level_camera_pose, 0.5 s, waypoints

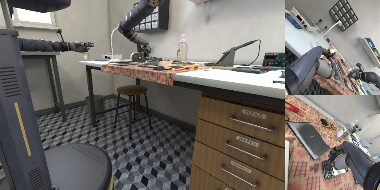R 14 37 1003, 16 99 3, 95 -17 25, 3, tips 14 37 124, 25 58 126, 6 54 125, -10 41 60, -22 40 54. L -382 -48 1110, 97 0 -24, -24 0 -97, 35, tips 15 -22 124, 24 -72 125, 6 -72 125, -10 -40 66, -22 -39 59. Base. Camera 856, 0 29 96, 100 0 0
R503509501516599503595483525003t500500500i500500500m500500500r500500500l500500500 L404488527597500476476500403035t500500500i500500500m500500500r500500500l500500500 B500500500

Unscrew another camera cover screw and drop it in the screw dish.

R503509501516599503595483525000t501507498i498493498m500498499r500502497l500502498 L404488528597500476476500403035l500500499
